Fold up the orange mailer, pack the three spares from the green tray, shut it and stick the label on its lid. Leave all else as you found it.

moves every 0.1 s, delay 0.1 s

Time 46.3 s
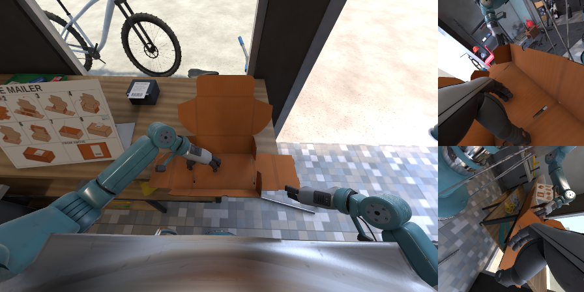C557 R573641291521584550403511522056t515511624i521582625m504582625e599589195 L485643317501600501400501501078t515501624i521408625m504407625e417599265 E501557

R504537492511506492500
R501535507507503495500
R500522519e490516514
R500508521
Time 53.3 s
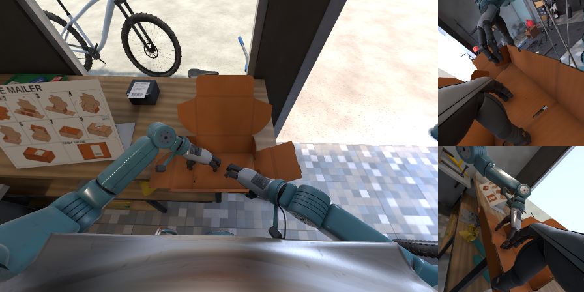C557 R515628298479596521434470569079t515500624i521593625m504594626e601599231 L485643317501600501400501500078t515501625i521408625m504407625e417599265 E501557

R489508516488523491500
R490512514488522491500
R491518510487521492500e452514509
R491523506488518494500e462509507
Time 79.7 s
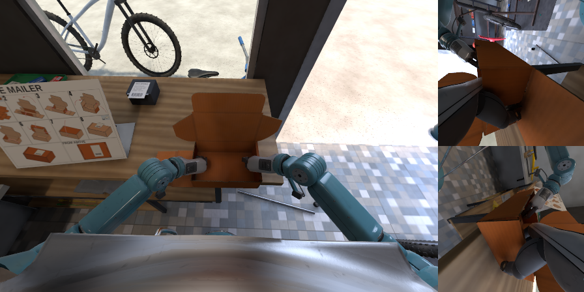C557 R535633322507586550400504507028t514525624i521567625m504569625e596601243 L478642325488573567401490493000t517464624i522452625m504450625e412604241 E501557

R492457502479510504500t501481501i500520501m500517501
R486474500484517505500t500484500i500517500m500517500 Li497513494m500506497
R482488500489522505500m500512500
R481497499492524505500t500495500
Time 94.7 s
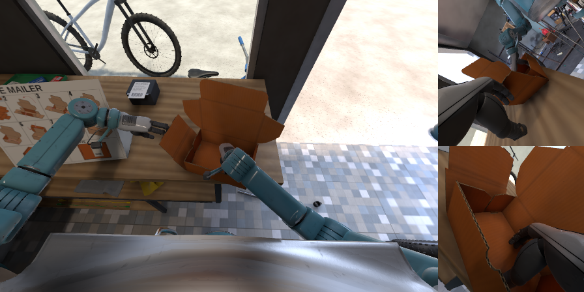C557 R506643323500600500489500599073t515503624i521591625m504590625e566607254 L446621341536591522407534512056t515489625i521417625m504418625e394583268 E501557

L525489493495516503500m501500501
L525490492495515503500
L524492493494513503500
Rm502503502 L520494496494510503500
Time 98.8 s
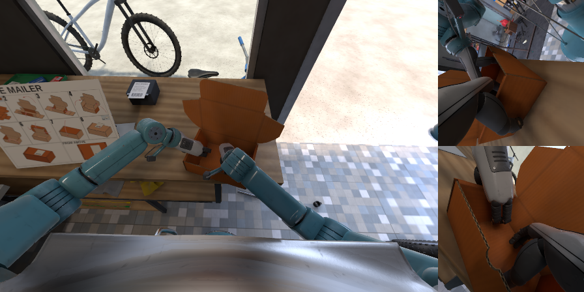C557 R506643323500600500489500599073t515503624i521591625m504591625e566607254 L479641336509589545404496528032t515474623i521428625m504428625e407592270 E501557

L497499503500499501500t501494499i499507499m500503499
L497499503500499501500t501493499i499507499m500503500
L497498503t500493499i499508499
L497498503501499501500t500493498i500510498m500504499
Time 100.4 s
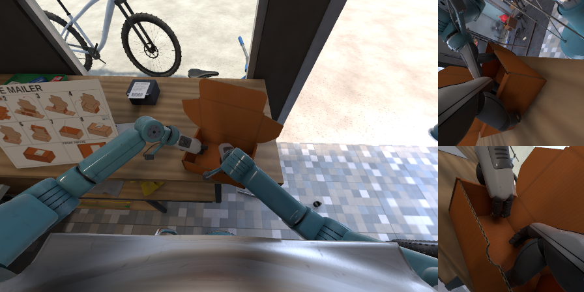C557 R506643323500600500488500599074t515503624i521591625m504592625e566607254 L476640338505589546403493525011t517465623i521439624m505438623e407591270 E501557

Rm500501502 L501494500t500481492i499513495m500506498
Rm500500502 Lt500479491i499513495m500506498
Lt500478491m500506498
hold
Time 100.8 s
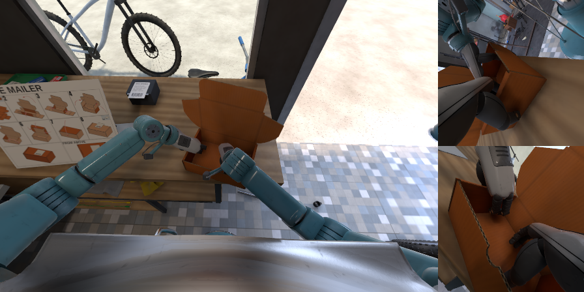C557 R506643323500600500488500599074t515503624i521591625m504592625e566607254 L476639338505589546403493524005t517462623i521443623m505442623e406591270 E501557

Lt500479491i499511496m500505498
Lt500479491i499512496m500506498
Rm500500502 Lt500478491
Lm500506498
Lt500477490i499512495m500506498
L503498501501500500500t499479491i499511496
L503500500503500498500t499482493i500509497m500505498
Rm500499502 L502502499506500497500t498485495i500507498m500504499
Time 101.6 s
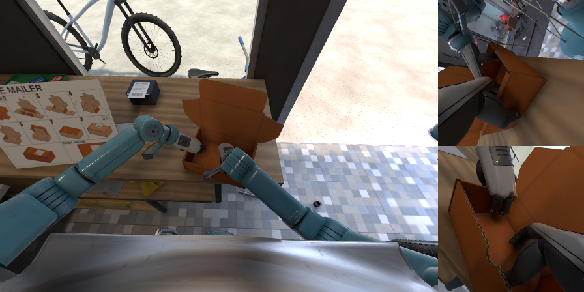C557 R506643323500600500488500599074t515503624i521591625m504592625e566607254 L476639338505588547403493524004t517462623i520444624m505442624e406591269 E501557

L502504499507501496500t498486495i500505498m500503499
L502506499507501496500t498487496
Rm501498502 L501508499506501496500t499488496i500504499m500502499
L501509499506501497500t499489496i500503499
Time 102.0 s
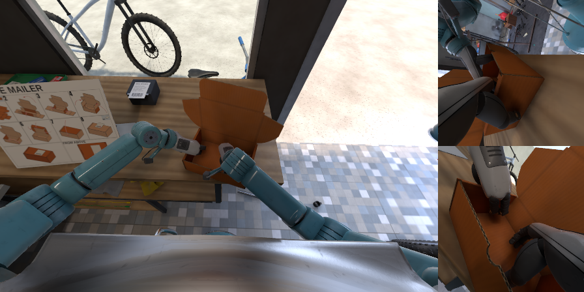C557 R506643323500600500488499599074t515503624i521591625m504592625e566607254 L476640338510583555403495524005t515463624i521444624m504443624e404592265 E501557

L501510499505501498500i500502499
Rm501497501 L501511499505501498500
L501512499504500499500t502489496
L502512499504500499500
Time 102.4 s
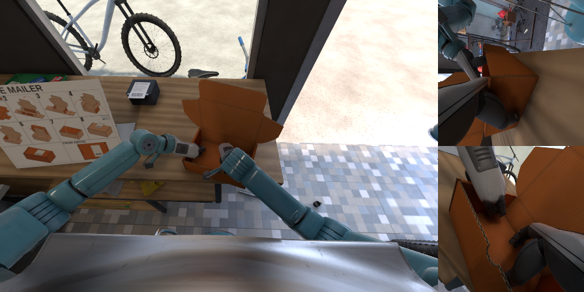C557 R506643323500600501488499599074t515503624i521591625m504592625e566607254 L476641338514577562403497525005t513463623i521443624m504443624e403594262 E501557

L501513498504500499500
Rm500496502 L501515498504501499500t503489497i499503499m500501500
L501515498504501499500
Rm500495502
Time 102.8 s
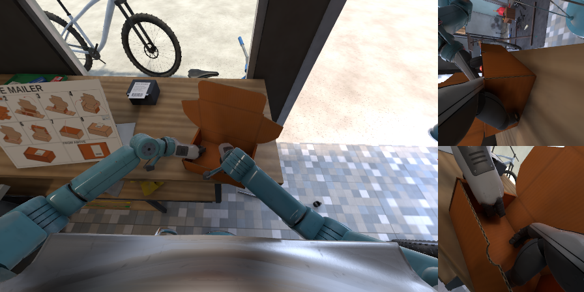C557 R506643324500600500488500599074t515503624i521591625m504593625e566607255 L476642339514574566403497524006t513464623i521444623m504443624e403594261 E501557

hold
hold
R502494497m500494502 L500508500498502501500t504482493i500508497m500503498
R501476498 L499502502493502502500t505475489i500512495m500506497
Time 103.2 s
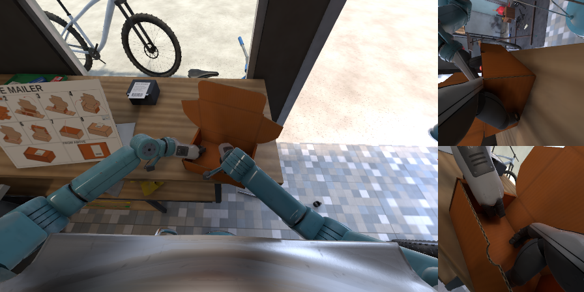C557 R506642322500600499488501599073t515503624i521591625m504591626e566607254 L476642338513576564403496524005t513463623i520444623m504442624e403594262 E501557

R500452503m500496500 L500499503488502502500i500513495
R500439503m500502499e491491525 L500497502486501503500
R507437499m500504499e494489526 L501497500490501503500t504477490i499514494
R516441495e508485530
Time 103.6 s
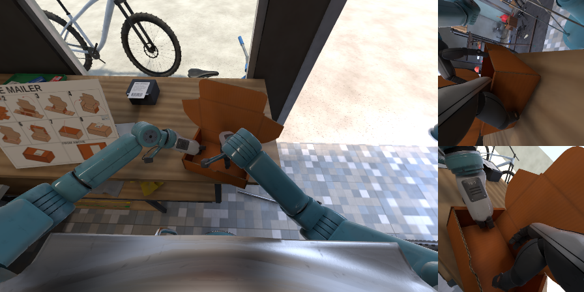C557 R507619322500600497488503599073t515503624i521591625m504589626e563604262 L476641338510586550404496526004t514462623i522443624m504442624e405591268 E501557

R533457485e533485523 L499501499500499500500
R545474478e544491505 L499501499500497500500
R534489483e530497495 L498501498500494500500
R513497493 L498500497500492500500
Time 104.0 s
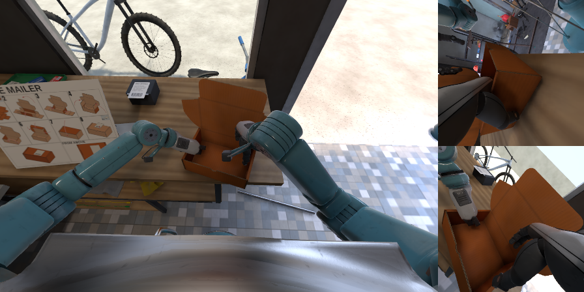C557 R521606316500600497488503599073t515503624i521591625m504591626e576600267 L475641338508586550403496522004t513462623i521443624m504442624e404592267 E501557

L496501496500490500500
R500501500 L496501496500488500500
L498501495500488500500
L499500495500488500500
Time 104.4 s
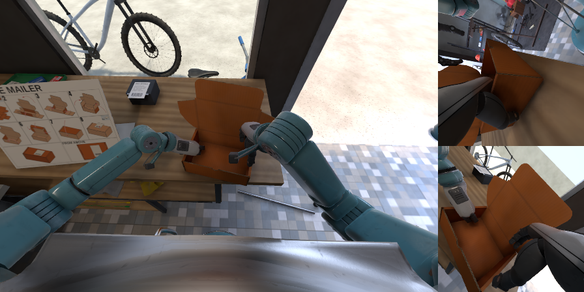C557 R522606315500600496488504599073t515503624i521591625m504591626e577600266 L474641336500586551400497507004t513462623i521444624m504442624e404594262 E501557

L499501495499489500500
L499501496499491501500
L499501497500493501500
L499501498500495500500t504483493i499511495m500506498
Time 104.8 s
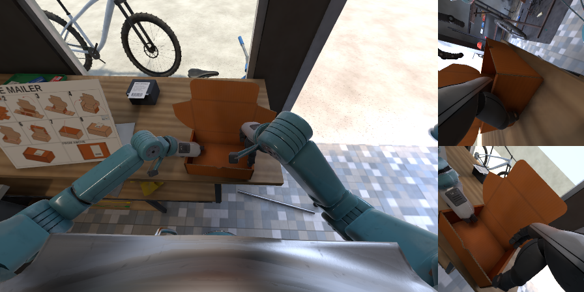C557 R522606315500600496488504599073t515503624i521591625m504591626e577600266 L473641334493586550400496493004t513462623i521444624m504442624e405596258 E501557

L500501499t501494498i500504498m500502499
Lt500501500i500499500m500499500
Lt500501500i500498500
Lt500501500i500498500m500498500
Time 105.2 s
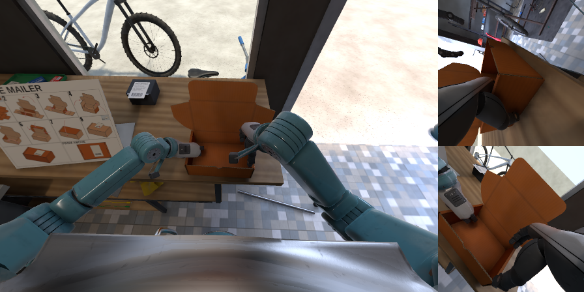C557 R522606315500600496488504599073t515503624i521591625m504591626e577600266 L473641334492586550400496491008t513464623i521442624m504440624e405597258 E501557

Lt500501500i500498500m500497500
Lt500502499i500497500m500496500
Lt500502499
R502499500500499500500 L500498500t500503500i500498500
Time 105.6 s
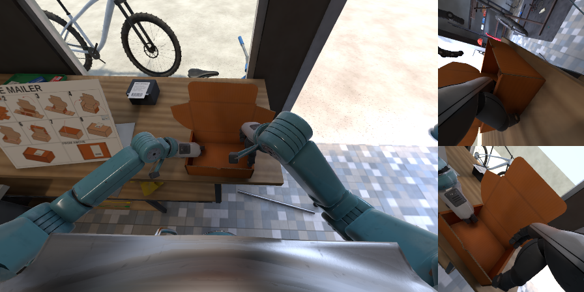C557 R522606315500600496488504599073t515503624i521591625m504591626e577600266 L473641334492586550400496491013t513466623i521439624m504437624e405597258 E501557

R514493501503491502500 L500488500498500500500t501509501i500493501m500494501
R526486501505483504500 L500476500496500500500t502507501i500494501m500496501
R533483501506479505500 L501460501492500500500t502511501i500490501m500492501
R533482501507477504500 L500448502487500499500t501509501i500491501m500492501
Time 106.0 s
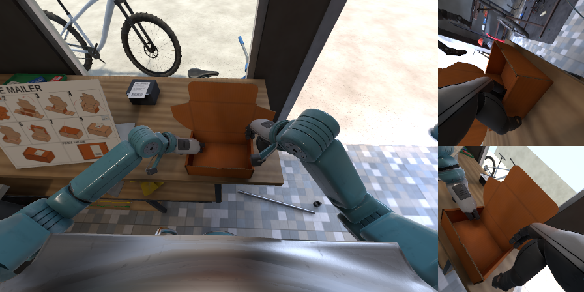C557 R531601316496600502468497595073t515503624i521591625m504591626e590598262 L473631334493589545400496491027t514474624i522432625m504431625e404594262 E501557

R533482501507477504500 L498441503484500499500t501507501
R533482501506478505500 L495439502484498499500t501502500i500498500m500499500
R533483501506478505500 L482444498487491497500t500505500i500495500m500495500
R533483501506477505500 L467451493491483496500t500506500i500494500m500494500
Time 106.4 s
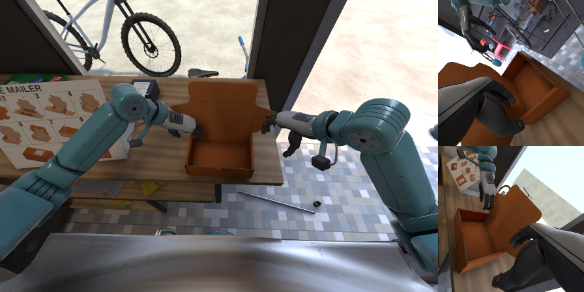C557 R544594317488599509439485578073t515503624i521591625m504591626e610589253 L470607333494597525401497487040t515481624i522425625m504425625e403585274 E501557

R532482500506477505500 L456457490493478496500t500506500
R532482501506478505500 L453460489494476496500
R533483501506478505500e514485491 L453462489495475495500
R531484501506479504500 L453462489495475495500
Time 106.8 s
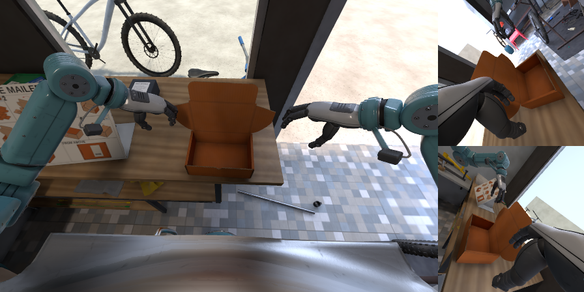C557 R558586318477597512419474553073t515503624i521591625m504591626e620580247 L451589328494599514411501455051t515486624i522420625m504420625e390578268 E501557

R519489500504486503500 L452461489495476496500e474480483
L452461489495476496500
L452462490494475496500
R499500500500500499500 L452463492495475496500
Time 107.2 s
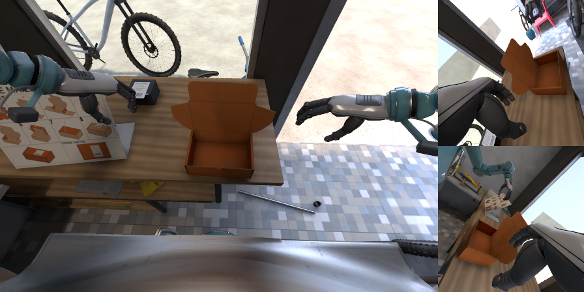C557 R563583318473595513414470541073t515503624i521591625m504591626e621578247 L431573323497600505433502426052t515486624i522420625m504420625e379568260 E501557

L452470499496475497500
L451478506497475498500
L451485515499474499500e493487493
L452490521500474500500
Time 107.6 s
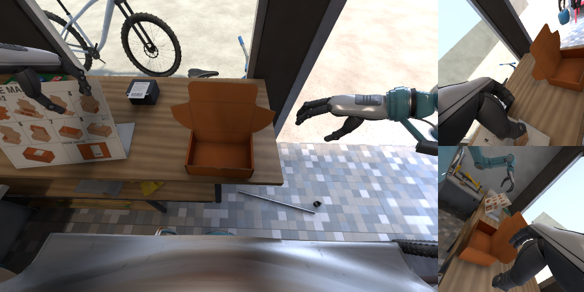C557 R563583318473596513414470541073t515503624i521591625m504591626e621578247 L410562325500600501465501406052t515486624i522420625m504420625e374561255 E501557

L452493524500474500500
L452494524500474501500
L452494525500474501500
L455495523500476501500
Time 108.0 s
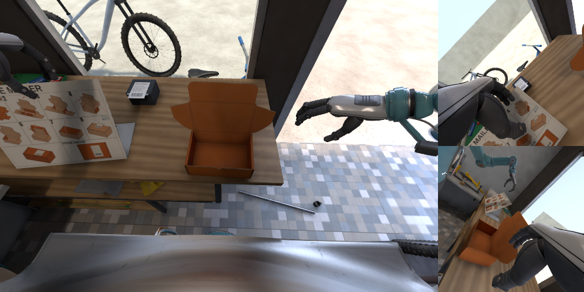C557 R563583318473596513414470541073t515503624i521591625m504591626e621579247 L390560334501600500502500400052t515486624i522420625m504420625e372555256 E501557

L472497515501485501500
L490499506501494501500
hold
hold
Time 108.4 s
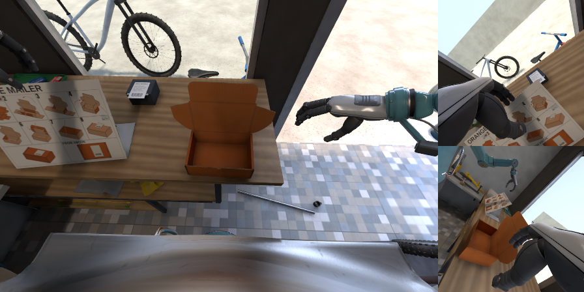C557 R563583318473596513414470541073t515503624i521591625m504591626e621579247 L382559338500600501516501401052t515486624i522420625m504420625e372554258 E501557

hold
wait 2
R500500499
L501500499
hold
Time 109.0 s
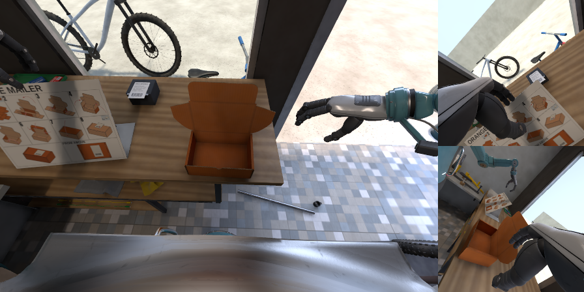C557 R563583318473596513414470541073t515503624i521591625m504591626e621579247 L383559338500600501516501401052t515486624i522420625m504420625e372554258 E501557

L500500500
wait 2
E508497
E532490
E564480
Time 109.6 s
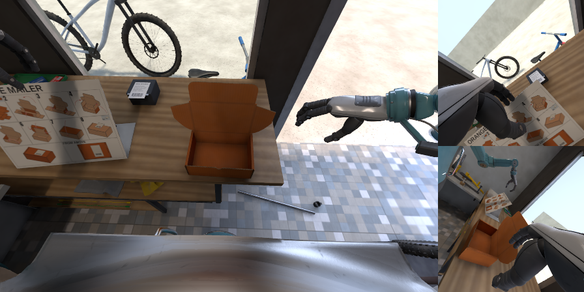C557 R564583317474596513415470543073t515503624i521591625m504591626e622579245 L385559340500600501514501401052t515486624i522420625m504420625e373554260 E503557

E593471
E608467
E604468
E582475
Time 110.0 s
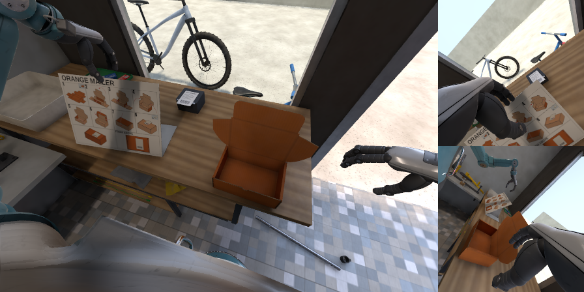C550 R592585284481596522438470572073t515503624i521591625m504591626e617581196 L435561375500600501475501403052t515486624i522420625m504420625e393556305 E525550

hold
hold
hold
hold
